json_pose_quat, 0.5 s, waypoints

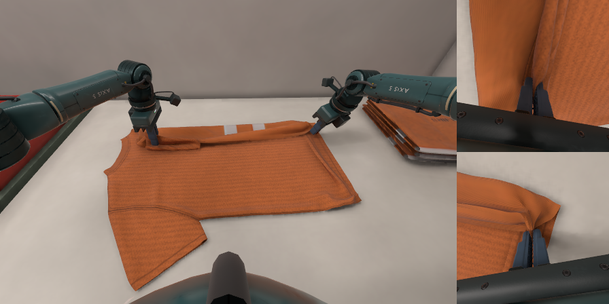R 664 -294 830, 32 19 -93, 53 -85 1, 4. L 605 231 832, -1 1 -100, -100 1 1, 4. Base. Head 0 43. Camera 112 0 1241, 73 0 -68, 0 -100 0
{"right": {"position": [0.664, -0.294, 0.830], "rotation": [0.049, -0.944, -0.272, -0.181], "gripper": 0.004}, "left": {"position": [0.605, 0.231, 0.832], "rotation": [0.001, -0.704, 0.710, 0.005], "gripper": 0.004}, "base": [0.000, 0.000, 0.000], "head": [0.001, 0.750]}

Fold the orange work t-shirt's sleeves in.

{"right": {"position": [0.657, -0.294, 0.826], "rotation": [0.049, -0.945, -0.271, -0.178], "gripper": 0.003}, "left": {"position": [0.577, 0.230, 0.828], "rotation": [-0.001, -0.703, 0.711, 0.005], "gripper": 0.003}, "head": [0.001, 0.748]}
